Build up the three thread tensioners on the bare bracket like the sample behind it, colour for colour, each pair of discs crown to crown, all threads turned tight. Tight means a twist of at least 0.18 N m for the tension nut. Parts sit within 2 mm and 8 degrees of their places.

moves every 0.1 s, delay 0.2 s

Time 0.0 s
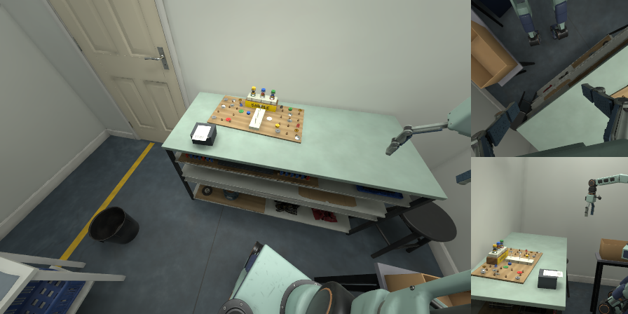C551 R621582311500600500420500560138e560499251

hold
B503502503
B511507511
B521514522
B531520532
B539526540
B546531548
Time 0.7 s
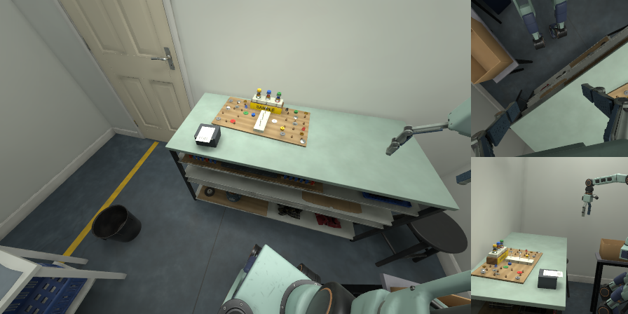C551 R621582311500600500420500560138e560499249

B549534552
B551535554
B552536555
B549534552
B544531547
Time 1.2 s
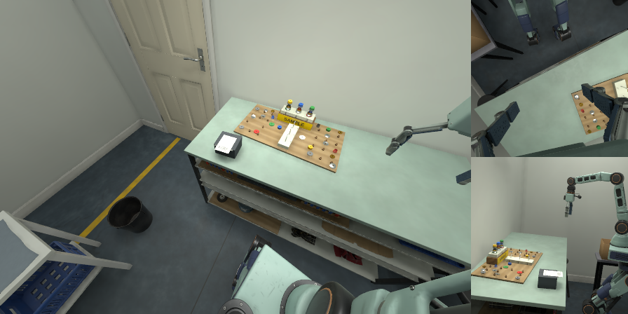C551 R621582311500600500420500560138e560499247

B538526541
B531520533
B522514523
B512508512
B503504503
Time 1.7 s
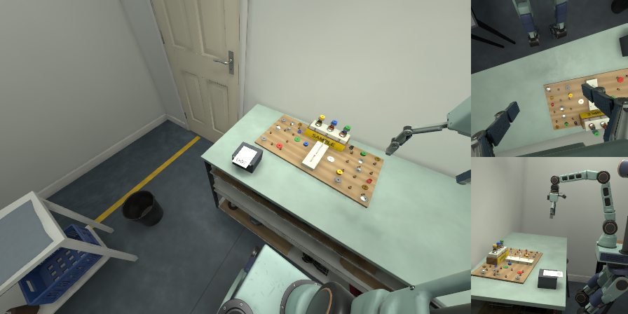C552 R621582311500600499420501560138e560499249

B501505499
B502508499
B502507500
hold
hold
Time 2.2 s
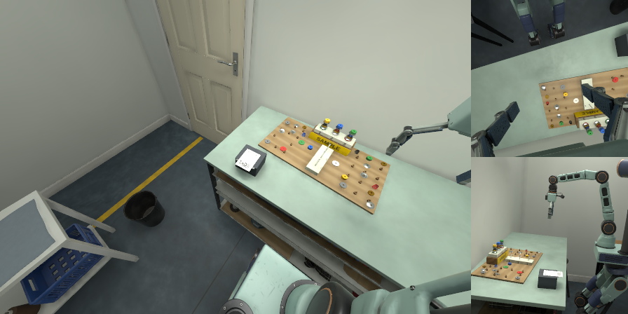C551 R621582311500600499420500560138e560499251

B501501500
B502503500
B502504500
B501504500
B501505500
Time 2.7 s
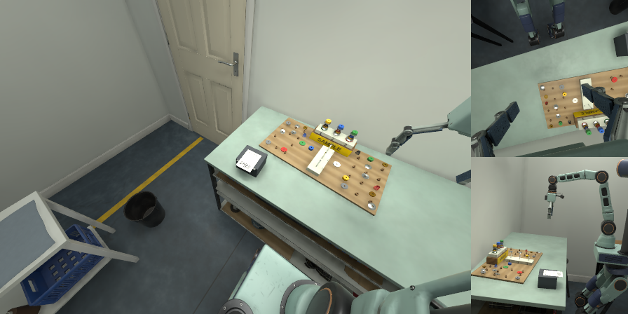C551 R621582311500600500420500560138e560499251

B502506500
B503507500
B503507500
B502508500
B502508500
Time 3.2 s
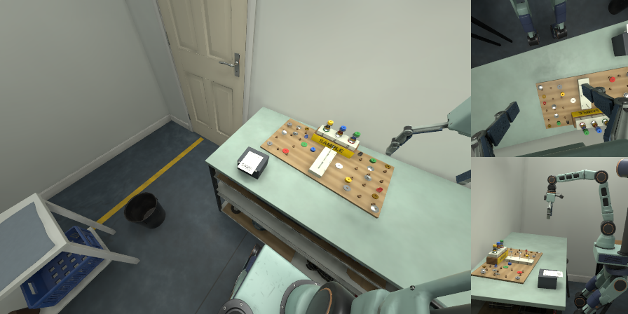C551 R621582311500600500420500560138e560499251

B503509500
B503509500
B503510500
B503510500
B503510500
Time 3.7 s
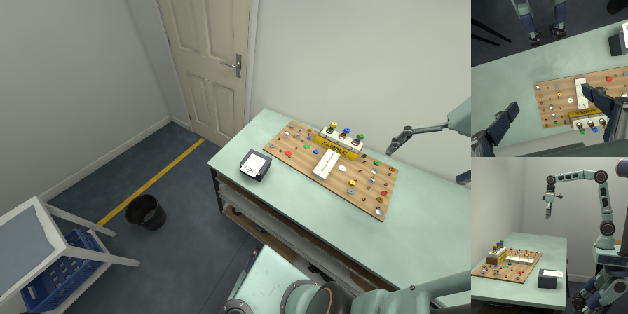C551 R621582311500600500420500560138e560499251

B503510500
B503510500
B504510500
B504510500
B503509500
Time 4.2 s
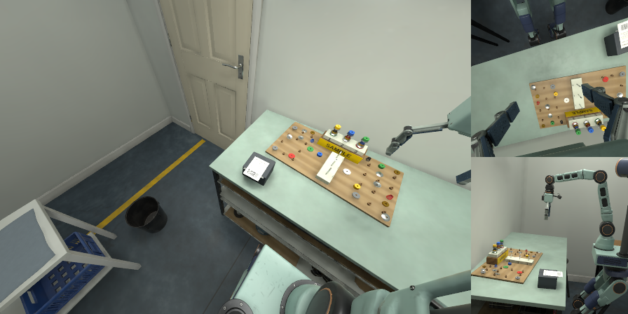C551 R621582311500600500420500560138e560499251

B503509500
B503509500
B503509500
B502508500
B502508500
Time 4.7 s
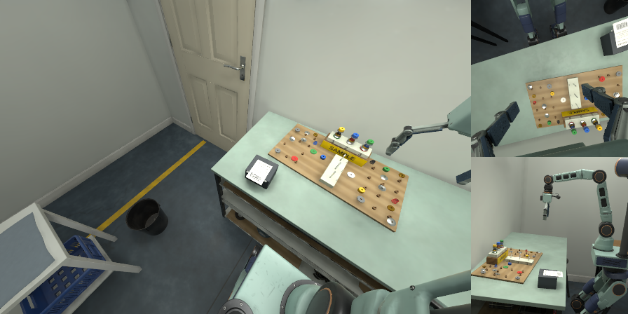C551 R621582311500600500420500560138e560499251

B502507500
B502506500
B502505500
B502505500
B501504500
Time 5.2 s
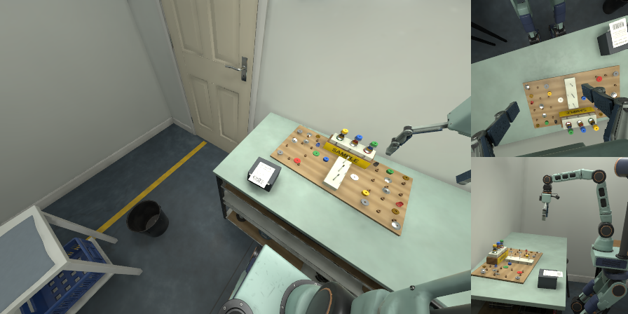C551 R621582311500600500420500560138e560499251

B501503500
B501502500
hold
B500501500
hold
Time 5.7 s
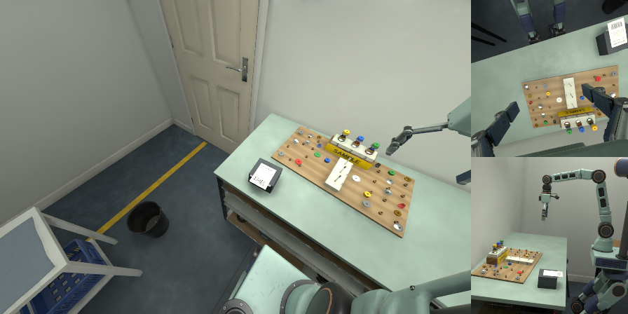C551 R621582311500600499420501560138e560499251

hold
hold
hold
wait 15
R499506507501498500500
R498514516502496499500
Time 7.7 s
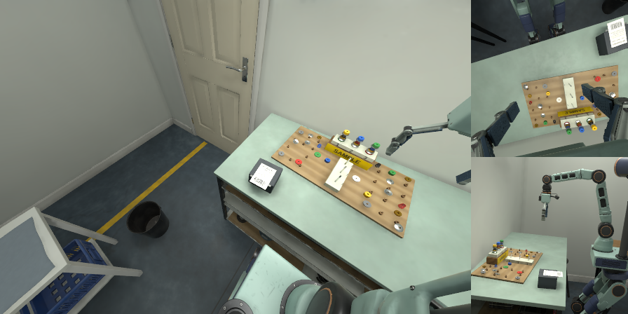C551 R621582311500600500420500560138e560499251

R497522525503495498500
R496527532504493498500
R495530535504492498500
R496531535504492498500
R495530534505492498500
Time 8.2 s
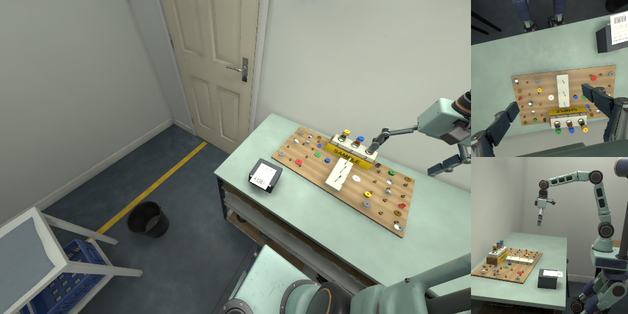C551 R620593324502600504415500552138e563501256

R495528533505492497500
R496524529504493497500
R497520524503495498500
R499513516503497499500
R499508509502498500500
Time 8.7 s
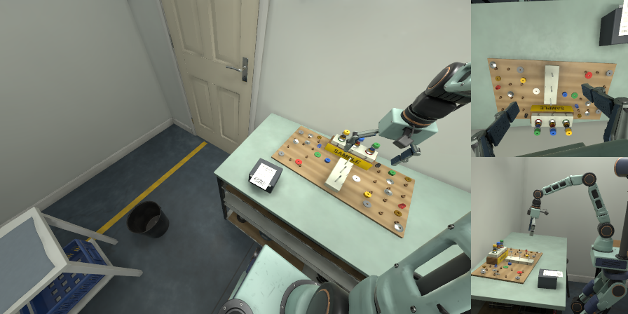C551 R618608341505599511408500539138e567505266

R499503503501499500500
R500501502
hold
hold
hold
R498503509499500500460
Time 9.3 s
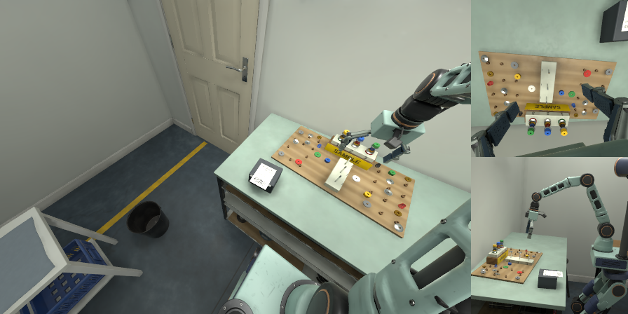C551 R617611345505599514407500537138e569507269

R497509521498500501460
R495519534497500501460
R493527541496500502460
R492531544496500502460
R493532543497500501460
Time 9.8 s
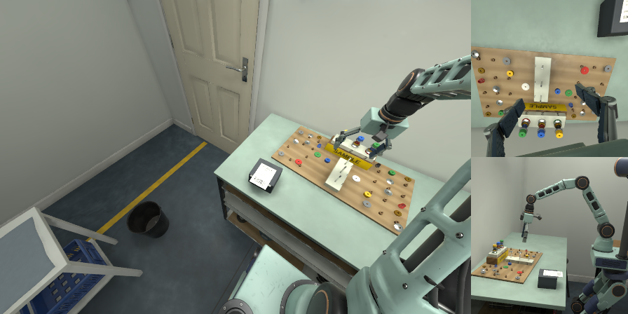C551 R615616356504599510407500537111e572512277

R492532542497500501460
R493533541497500502470
R494536539497500501500
R495537534498500501500
R496534521
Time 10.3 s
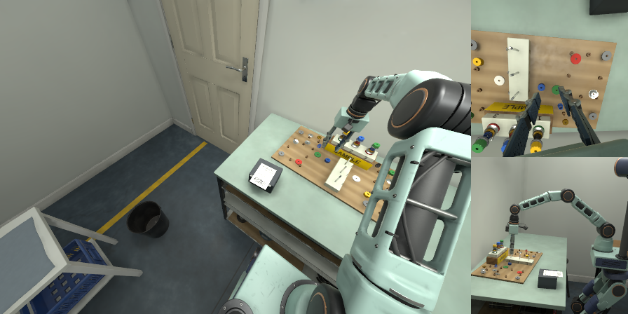C551 R611634379500600502407500537045e577534300

R499528507500500500500
R500516501
R501507501
R501502500
R500501499
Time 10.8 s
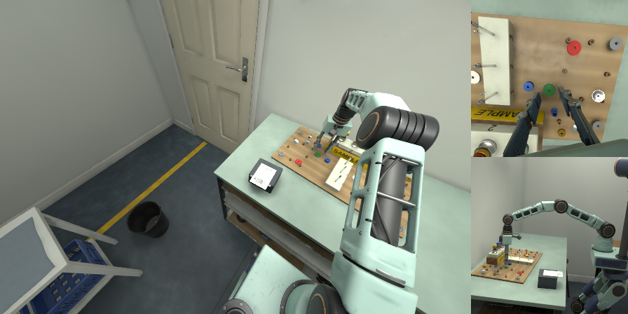C551 R610649387500600499407500537045e578552310

hold
hold
hold
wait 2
R501508501
R501516501
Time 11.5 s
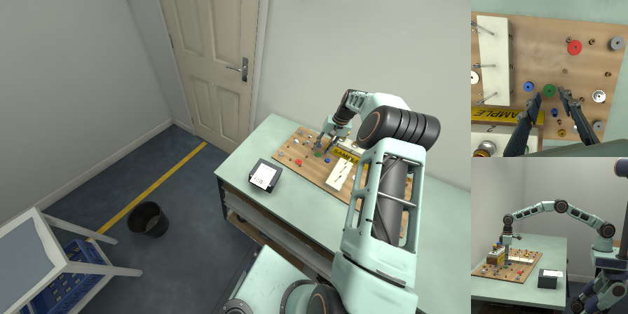C551 R610649387500600500407500537045e578552310

R501517500
R500512500500500500500
R500507500
R500504501
hold
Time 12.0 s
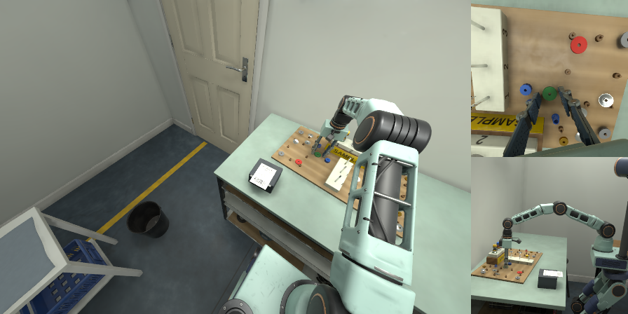C551 R610656387500600499407500537045e579556311

hold
R500500500500500500482
hold
hold
hold
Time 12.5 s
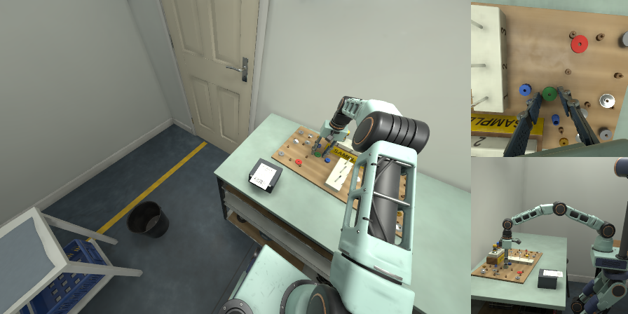C551 R610656387500600499407500537038e579556312

hold
hold
R500500500500500500504
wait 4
R501490499500499500500
R503480497500498500500
R512473491500493500500
R521472484500488500500
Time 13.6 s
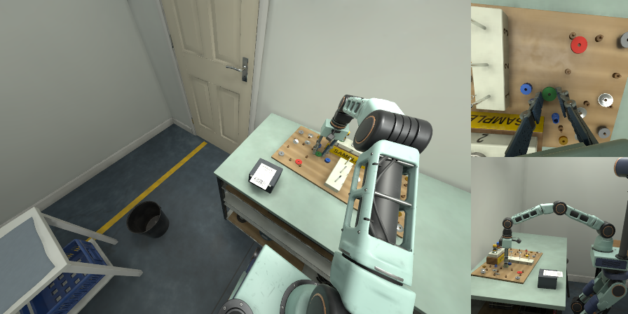C551 R611653387500600500407500536034e579555311

R525473480500486501500
R526476479500485500500
R526480480500484500500
R526483480500485500500
R526487480500485500500
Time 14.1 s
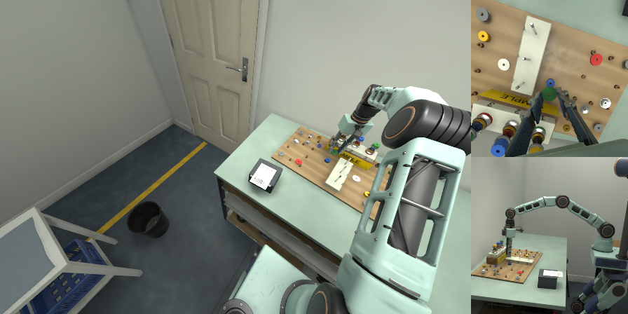C551 R622639377500600500401500513034e584545304

R525490481500486500500
R520498485500489500500
R513505490500493500500
R506507495500496499500
R501504499
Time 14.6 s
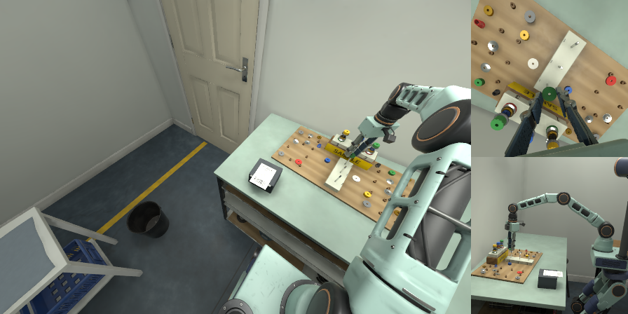C551 R635635368499600500401499488034e591541296

hold
R500500500
hold
hold
R500500501
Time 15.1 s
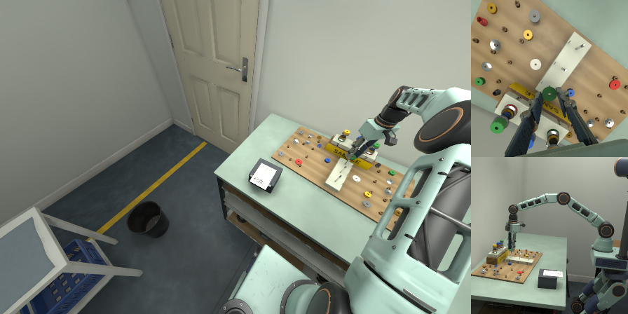C551 R636636367500600500401500486034e592541296

hold
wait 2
R500501500
R499503500499500501500
R499504500
R500505500499500500500
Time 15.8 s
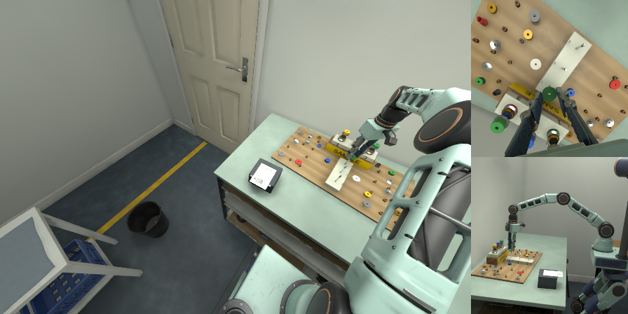C551 R636636367500600500401500486034e592541296

R500505500
R500506500
R500506500
R500506500
R500506500
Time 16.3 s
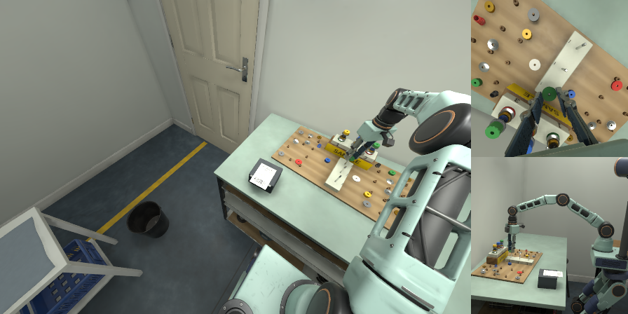C551 R636639367500600499401500486034e592543297

R500506500
R500507500
R500501500
R500500500
hold
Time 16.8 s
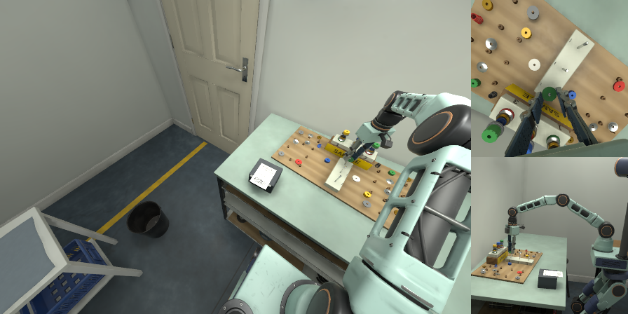C551 R636641368500600499401500486034e593544298

hold
hold
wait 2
R500501500
R500501499
R500501500
